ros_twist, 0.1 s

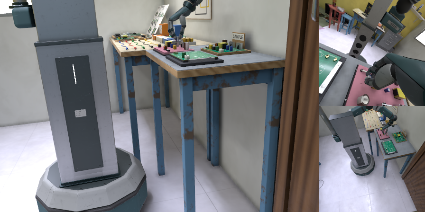R -44 -490 884, -12 4 -99, 32 95 0, 5, tips 16 35 124, 24 55 126, 7 56 126. Base. Camera -1370 -77 993, 93 -21 -31, -24 -97 -6

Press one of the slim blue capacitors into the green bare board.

twist: {linear: {x: 0.003, y: -0.001, z: 0.021}, angular: {x: -0.16, y: 0.44, z: -0.52}}
gripper: {position: 0.000}
thumb: {thumb_x: 0.000, thumb_y: 0.000, thumb_z: 0.000}
index: {index_x: 0.000, index_y: 0.000, index_z: 0.000}
middle: {middle_x: 0.000, middle_y: 0.000, middle_z: 0.000}
cmd_vel: {linear: {x: 0.000, y: 0.000}, angular: {z: 0.00}}
